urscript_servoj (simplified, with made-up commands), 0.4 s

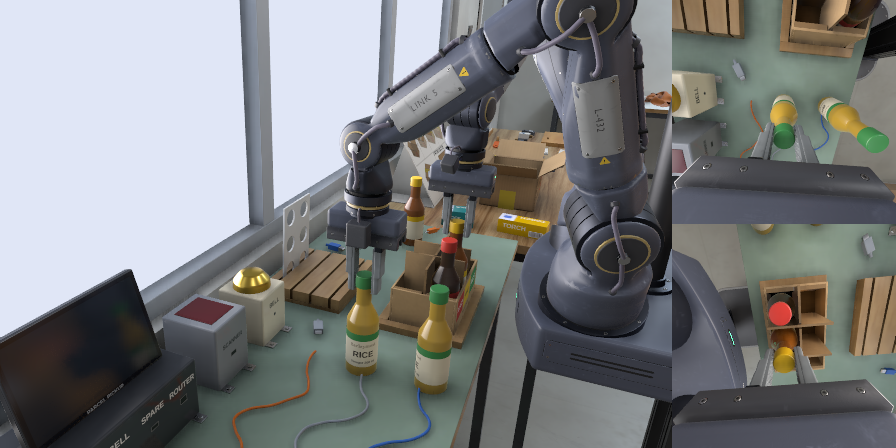R joints -31 37 25 109 -31 59 -14, 300 62 179, 0 0 -100, 100 0 0, 27. L joints 16 15 7 113 -28 52 -82, 391 303 159, 0 0 -100, -100 0 0, 27. Torso joints 524. Base. Camera 134 1017 555, 37 -85 -37, -92 -40 2
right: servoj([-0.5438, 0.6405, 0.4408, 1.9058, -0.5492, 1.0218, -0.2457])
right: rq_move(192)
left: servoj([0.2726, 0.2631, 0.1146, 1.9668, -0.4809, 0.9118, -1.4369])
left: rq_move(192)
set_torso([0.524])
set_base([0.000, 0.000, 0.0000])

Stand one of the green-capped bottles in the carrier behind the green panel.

right: servoj([-0.5453, 0.6714, 0.4213, 1.9232, -0.5751, 0.9769, -0.2306])
right: rq_move(255)
left: servoj([0.2737, 0.2642, 0.1147, 1.9652, -0.4793, 0.9111, -1.4395])
left: rq_move(255)
set_base([0.000, 0.000, 0.0001])
